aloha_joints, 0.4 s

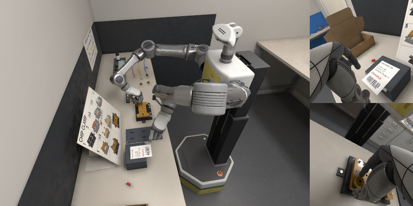R joints 86 41 -98 66 -46 91 48, 585 -122 54, 0 2 -100, -96 27 1, 17, tips 15 27 134, 16 74 135, 6 47 79, -11 43 71. L joints 118 64 -116 129 -112 90 -24, 524 278 162, 31 2 -95, -40 -90 -16, 34, tips 14 -16 125, 16 -86 127, 7 -47 80, -11 -43 71. Torso joints 727. Base. Camera 571 818 891, -9 -73 -67, -99 14 -2
[2.068, 1.112, -2.031, 2.248, -1.952, 1.563, -0.411, 0.33, 0.014, -0.016, 0.125, 0.016, -0.086, 0.127, 0.007, -0.047, 0.080, -0.011, -0.043, 0.071, 1.505, 0.715, -1.714, 1.154, -0.797, 1.593, 0.842, 0.16, 0.015, 0.027, 0.134, 0.016, 0.074, 0.135, 0.006, 0.047, 0.079, -0.011, 0.043, 0.071, 0.727, 0.000, 0.000, 0.000]

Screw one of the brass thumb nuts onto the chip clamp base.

[2.068, 1.112, -2.030, 2.249, -1.952, 1.563, -0.411, 0.33, 0.013, -0.015, 0.125, 0.016, -0.085, 0.126, 0.007, -0.047, 0.080, -0.011, -0.043, 0.070, 1.625, 0.566, -1.787, 1.159, -1.129, 1.813, 0.162, 0.16, 0.015, 0.027, 0.134, 0.016, 0.073, 0.135, 0.006, 0.047, 0.080, -0.011, 0.043, 0.071, 0.727, 0.000, 0.000, 0.000]
